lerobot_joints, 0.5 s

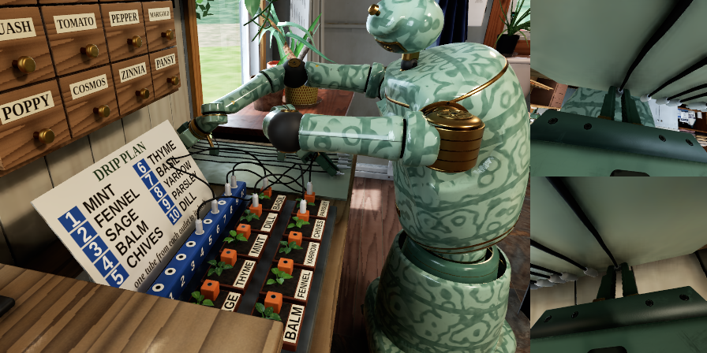R joints 121 11 -124 56 -128 52 -116, 856 -156 -6, 72 -12 -68, 17 99 0, 12. L joints 112 -8 -102 82 -81 112 34, 349 -71 -6, -72 18 -67, -26 -97 1, 12. Torso joints 86. Base. Camera 438 940 463, 10 -89 -44, -99 -10 -1
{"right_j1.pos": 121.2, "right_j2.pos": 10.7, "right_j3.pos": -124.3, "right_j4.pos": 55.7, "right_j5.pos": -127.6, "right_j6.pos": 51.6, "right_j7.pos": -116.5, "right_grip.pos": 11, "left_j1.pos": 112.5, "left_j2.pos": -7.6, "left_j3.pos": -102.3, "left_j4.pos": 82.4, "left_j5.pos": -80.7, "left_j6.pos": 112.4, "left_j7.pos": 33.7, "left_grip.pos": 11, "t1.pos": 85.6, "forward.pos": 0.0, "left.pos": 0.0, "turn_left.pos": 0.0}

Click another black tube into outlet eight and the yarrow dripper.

{"right_j1.pos": 131.6, "right_j2.pos": 17.7, "right_j3.pos": -117.2, "right_j4.pos": 69.8, "right_j5.pos": -121.0, "right_j6.pos": 62.3, "right_j7.pos": -104.8, "right_grip.pos": 0, "left_j1.pos": 125.6, "left_j2.pos": -4.1, "left_j3.pos": -93.9, "left_j4.pos": 91.4, "left_j5.pos": -81.4, "left_j6.pos": 114.9, "left_j7.pos": 31.4, "left_grip.pos": 0, "t1.pos": 85.7, "forward.pos": 0.0, "left.pos": 0.1, "turn_left.pos": 0.0}
